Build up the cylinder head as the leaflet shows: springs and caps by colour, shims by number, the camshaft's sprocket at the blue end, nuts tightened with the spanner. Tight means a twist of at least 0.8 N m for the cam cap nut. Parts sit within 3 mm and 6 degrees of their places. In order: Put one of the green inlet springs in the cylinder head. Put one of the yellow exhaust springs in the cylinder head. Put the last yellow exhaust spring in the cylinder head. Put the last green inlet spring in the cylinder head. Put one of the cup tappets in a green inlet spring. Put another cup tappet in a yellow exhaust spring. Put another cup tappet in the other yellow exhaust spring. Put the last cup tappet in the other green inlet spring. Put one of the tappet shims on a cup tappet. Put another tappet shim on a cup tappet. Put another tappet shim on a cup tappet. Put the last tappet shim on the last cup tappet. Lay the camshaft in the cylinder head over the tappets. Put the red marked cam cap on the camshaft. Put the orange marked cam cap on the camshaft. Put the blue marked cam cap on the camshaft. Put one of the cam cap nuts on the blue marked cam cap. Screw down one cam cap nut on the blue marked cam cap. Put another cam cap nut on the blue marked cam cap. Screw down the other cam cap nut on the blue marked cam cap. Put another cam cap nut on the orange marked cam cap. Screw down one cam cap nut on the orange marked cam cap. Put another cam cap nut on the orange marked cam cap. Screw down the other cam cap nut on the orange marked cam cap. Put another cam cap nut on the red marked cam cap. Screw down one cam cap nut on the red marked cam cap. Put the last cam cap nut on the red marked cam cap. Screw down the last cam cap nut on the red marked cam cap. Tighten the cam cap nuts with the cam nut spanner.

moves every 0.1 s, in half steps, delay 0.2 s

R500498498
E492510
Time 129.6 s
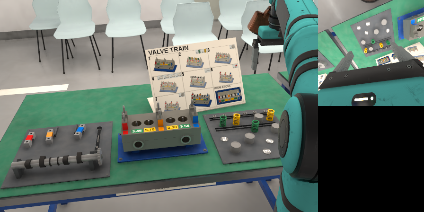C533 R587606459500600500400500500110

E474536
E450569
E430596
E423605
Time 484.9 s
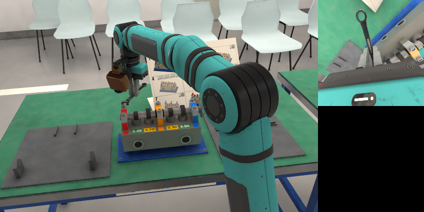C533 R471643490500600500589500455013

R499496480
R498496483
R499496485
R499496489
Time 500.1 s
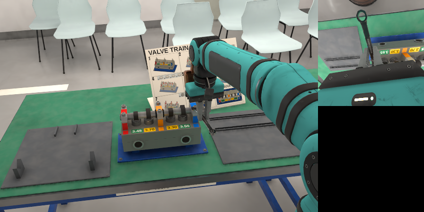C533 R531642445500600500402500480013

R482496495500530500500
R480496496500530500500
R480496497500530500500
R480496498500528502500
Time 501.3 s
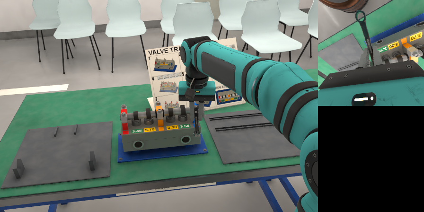C533 R526643445500600500400500508013

R507496478
R505492474500498500500
R495476480500490500500
R476460489500478500500
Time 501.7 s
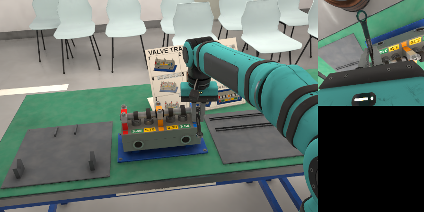C533 R527642442500600500400500504013

R438460493500458500500
R404474495500442500500
R398502495500438500500
R413524496500444502500
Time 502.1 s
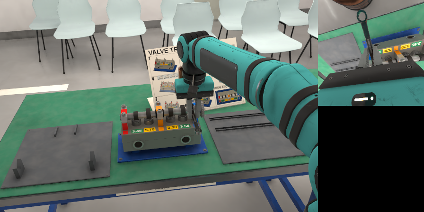C533 R518636440500600500402500482013

R449534497499464502500
R478530496
R496518498
hold
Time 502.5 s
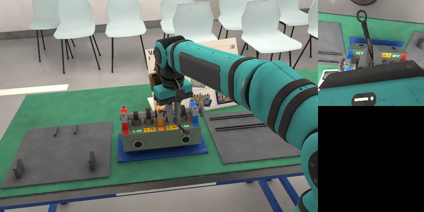C533 R506641440500600500410500457013

hold
hold
R496498503500498500500
R492500507
R490500511
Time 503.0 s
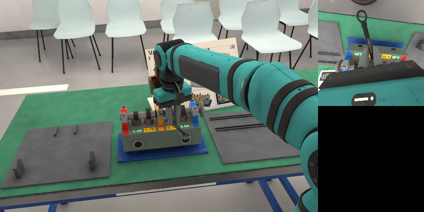C533 R506642440500600500410500457013

R489498513
R490496511
R491496509
hold
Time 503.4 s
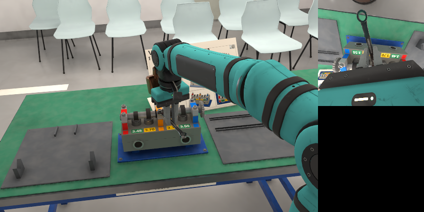C533 R504643443500600500410500456013

hold
hold
R495498496500510500500
R490498493500520500500
R484498492500528500500
